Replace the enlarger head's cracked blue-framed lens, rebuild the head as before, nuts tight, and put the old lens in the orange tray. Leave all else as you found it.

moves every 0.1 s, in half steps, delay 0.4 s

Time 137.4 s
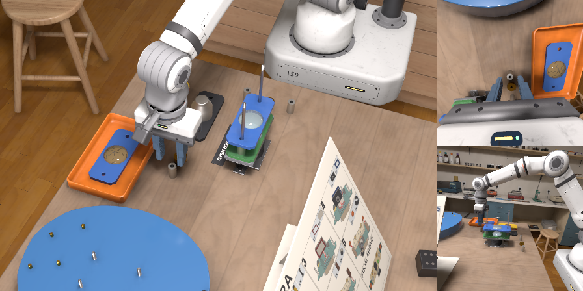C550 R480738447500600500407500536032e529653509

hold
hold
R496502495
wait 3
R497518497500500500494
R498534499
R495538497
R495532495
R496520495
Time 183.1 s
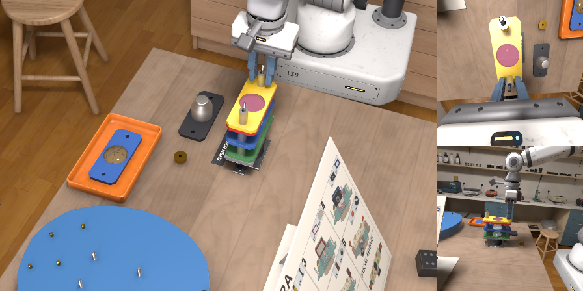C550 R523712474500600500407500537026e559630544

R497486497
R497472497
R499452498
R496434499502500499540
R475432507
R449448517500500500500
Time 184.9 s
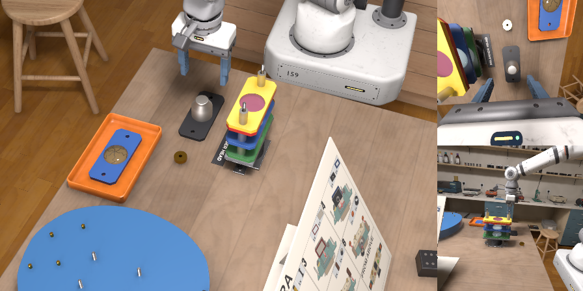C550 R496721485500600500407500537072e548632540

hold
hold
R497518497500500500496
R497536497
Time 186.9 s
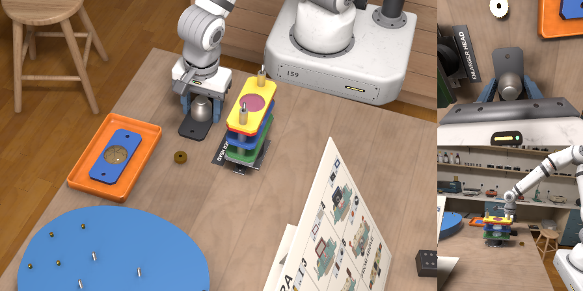C550 R495750487500600500407500536058e540637531

R497502497
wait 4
R495504497
hold
hold
R497494497
R497480497
R497448497
R499422496
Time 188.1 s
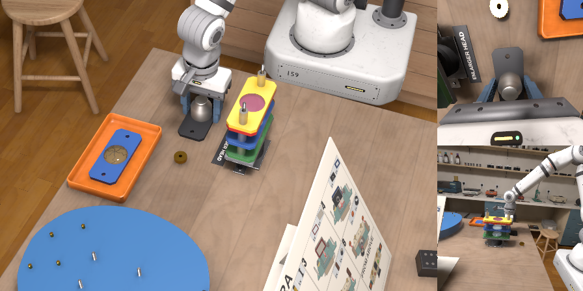C550 R495750487500600500407500536057e540637531

R507404488
R517400479
R526402468
R531406462
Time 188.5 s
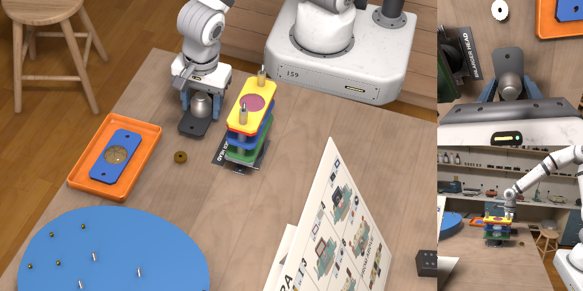C550 R495745486500600500407500536057e542635533

R534406457
R534408457
R534408459
R535412457
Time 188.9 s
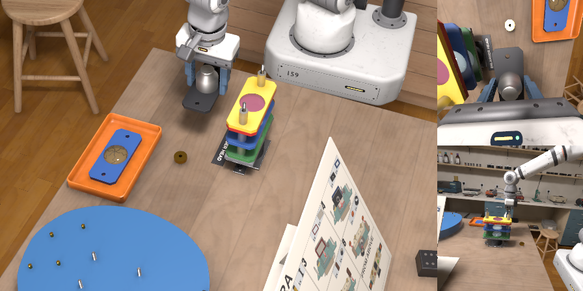C550 R498724483499600500407499537057e549632539

R546436443
R554468435
R542510449
R519536472499500498500
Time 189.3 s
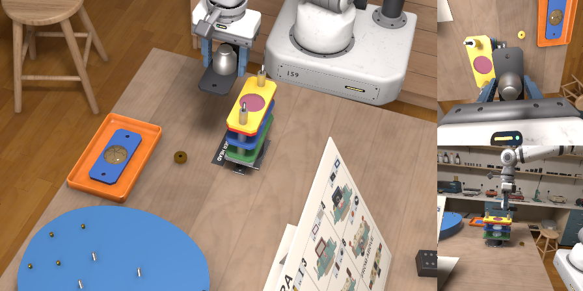C550 R506704474499600500407499537057e554631541

R505532488
R498514494
hold
hold
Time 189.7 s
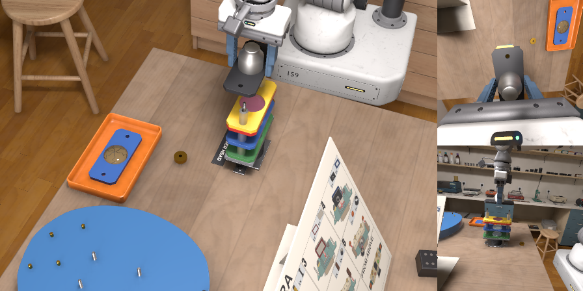C550 R517696463499600500407499537057e555632536

hold
hold
hold
R499498496
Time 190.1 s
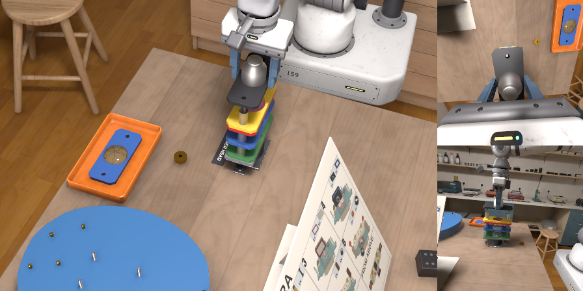C550 R518701462500600500407500537057e555632535

R499496496
hold
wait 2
R499504496
R499508498
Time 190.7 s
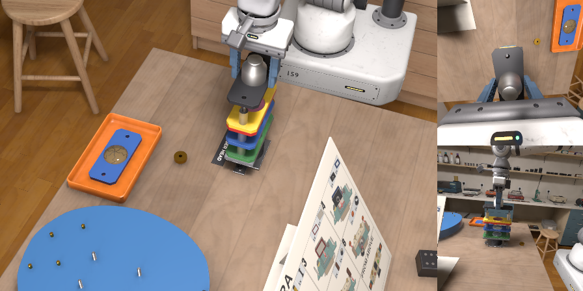C550 R518701462500600500407500537057e555632535

R499512498
R499514496
hold
R497502497
hold
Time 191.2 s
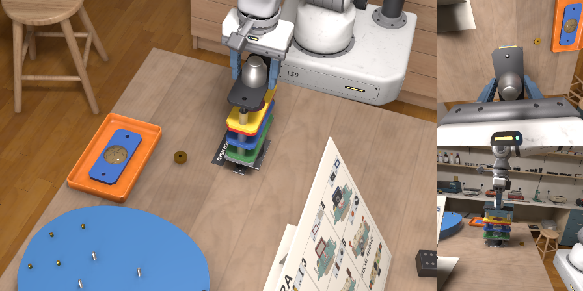C550 R518702463500600500407500537057e555632535

hold
R499508496
R499518496
R496520495
R497514497
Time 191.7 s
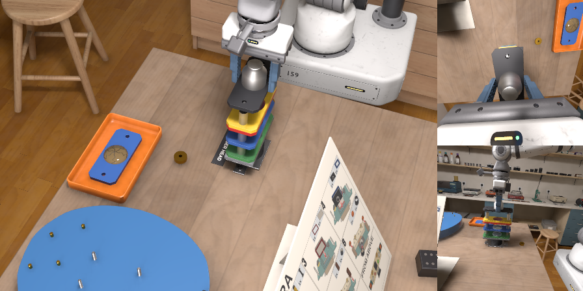C550 R518704463500600500407500537057e555632535

R497508497
hold
hold
R499502496
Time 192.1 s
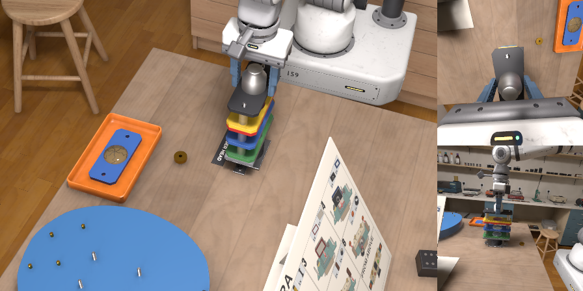C550 R518707463500600500407500537057e555632534

R499502496500500500511
hold
hold
hold
R497496497
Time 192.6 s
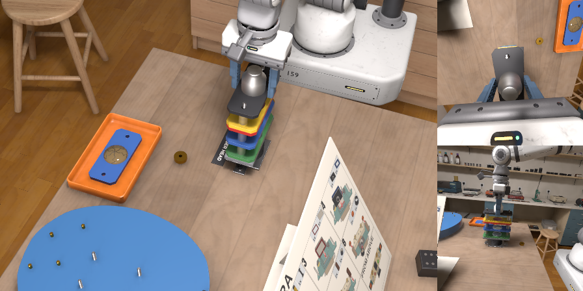C550 R518707463500600500407500537057e554632534

R497482497
R496462495
R499436496
R500418500500500500472
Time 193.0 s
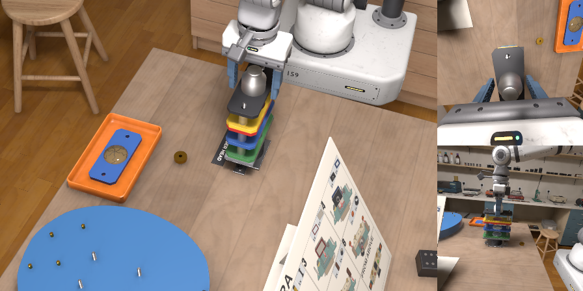C550 R518708463500600500407500537068e554632534

R508422523
R517446545
R522496562
R523548566
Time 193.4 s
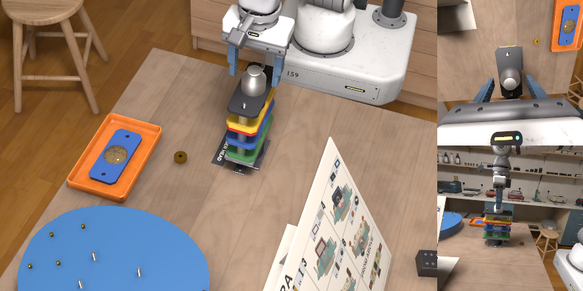C550 R518697463500600500407500537068e555632535

R521582560
R521594552
R518596547
R517596545
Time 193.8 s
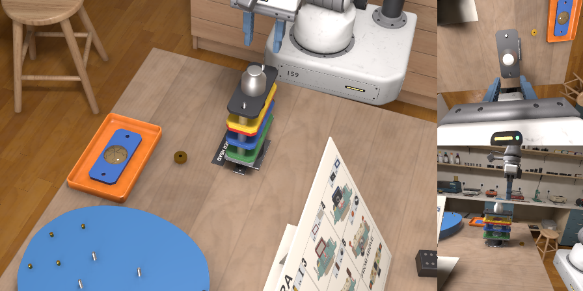C550 R522691474500600500407500537040e559629545

R517598545
R514600542
R508602527
R503600512
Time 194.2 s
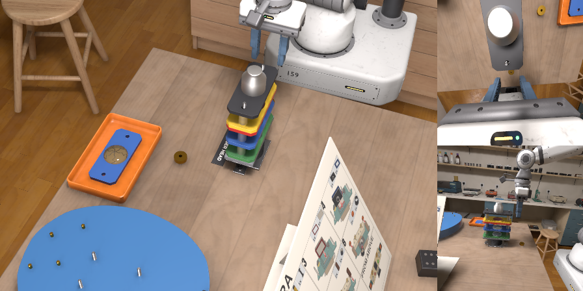C550 R527711486500600500407500536040e564628554

R501580502
R498554499
R497526497500502500500
hold
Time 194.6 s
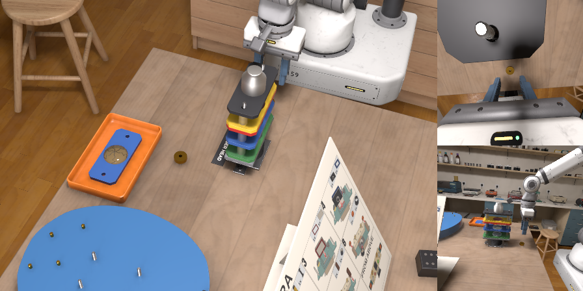C550 R530731494500600500407500536040e564628555

hold
hold
R499514496500500500494
R499528496
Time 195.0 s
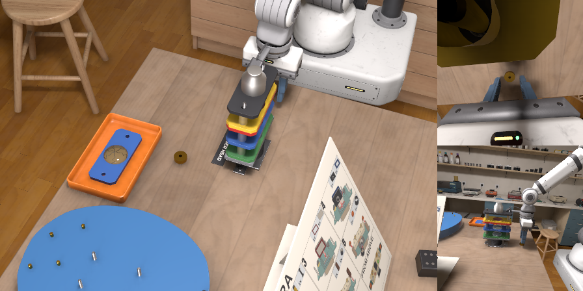C550 R530743494500600500407500537040e560629548

R497532497
R497528497
R499516498
hold
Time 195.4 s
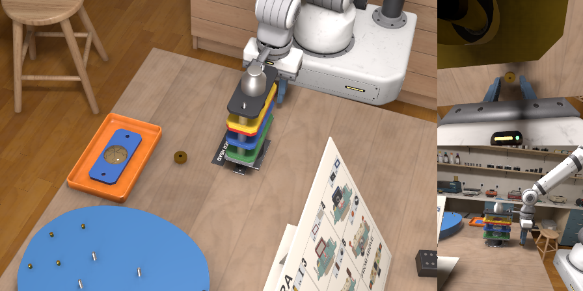C550 R530744494500600500407500537040e560629548

hold
R497500497500500500466
hold
hold
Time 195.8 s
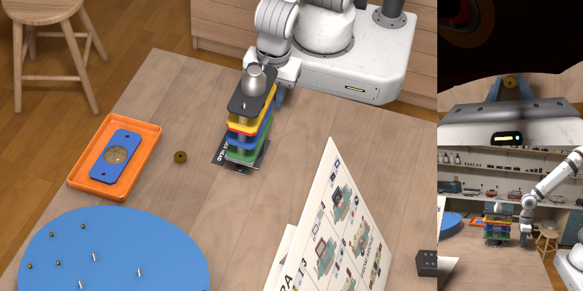C550 R530750494500600500407500537034e558630544

hold
hold
hold
hold
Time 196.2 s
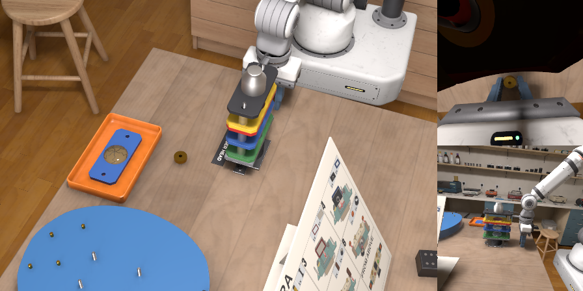C550 R530750494500600500407500537027e558630544

hold
R499492496
R499476496
R499448496500498500500
R497420497500494500500
R496402493500478500500
R494398485502456499500
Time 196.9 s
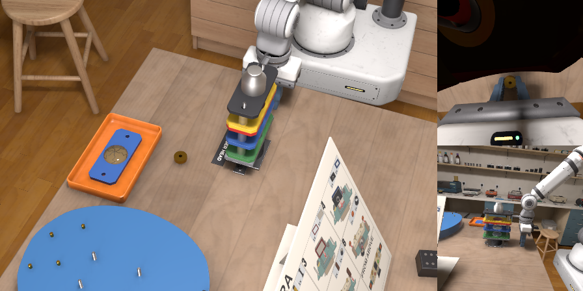C550 R530749494500600500407500537023e559629545

R492398477502434499500
R488396472500416500500
R488396472500410500500
R490400472500408500500
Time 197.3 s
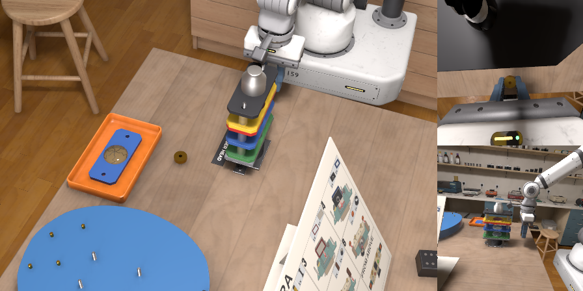C550 R530736494500600500406500533023e563628554

R489412468500402500500
R486428466500394500500
R484454465500392500500
R485474463500390500500
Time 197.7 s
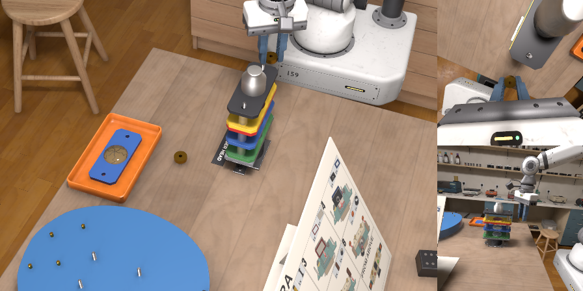C550 R528711489500600500404500473023e566627558

R485490463498390501500
R485498463498390501500
R487506468498390501500
R488514474501392502500
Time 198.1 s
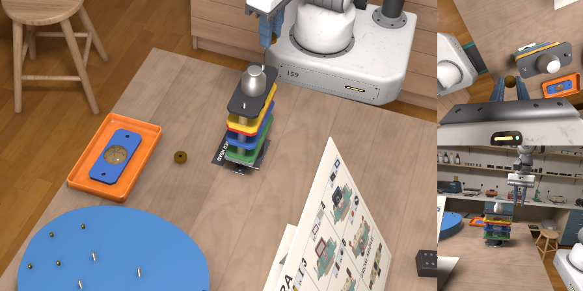C550 R526696484500600500441500420023e564628555

R494524485501398502500
R496528493498412501500
R497520497498446499500
R497508497
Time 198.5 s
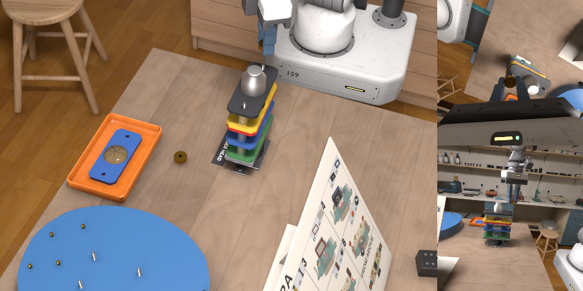C550 R523695476500600500528500404023e561629548

hold
hold
hold
R499504498
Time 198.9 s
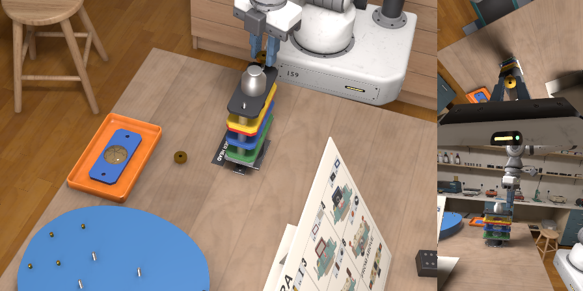C550 R523699474500600500577500436023e560629546

R499510496
R497514497
R497516497
R497510497501500502500
hold
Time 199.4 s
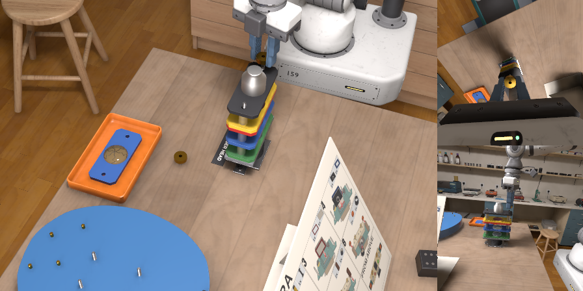C550 R523700474500600500579499439023e560629546

hold
R497504497
R497508497500508500500
R497508497502550499500
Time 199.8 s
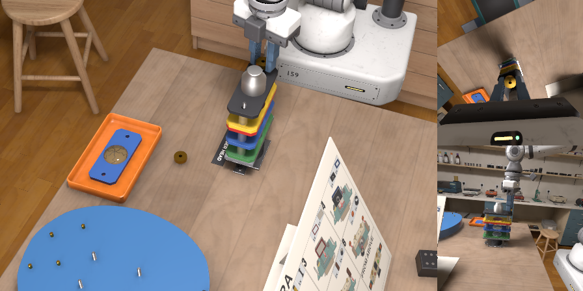C550 R523703474500600500579500439023e560629546

R497504497502594499500
R497504497500616500500
R497504497499620498500
R497504497501622498500
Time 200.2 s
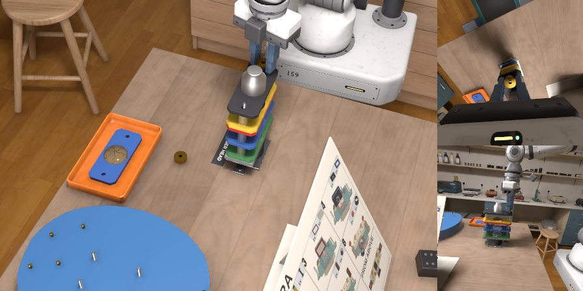C550 R523704474500600500579500438023e560629546

R497504497501622498500
R497504497500622500500
R497504497500622500500
R497504497501622498500
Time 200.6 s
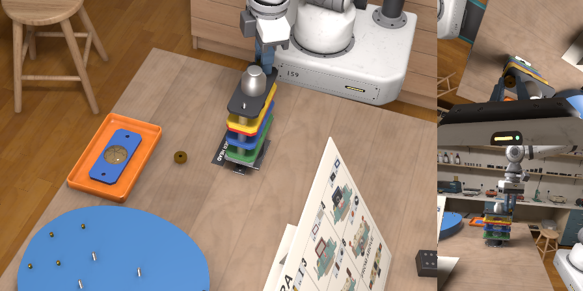C550 R523704474499600500522500403023e560629546

R497504497501622498500
R497504497499622498500
R497504497499622498500
R497504497501622498500
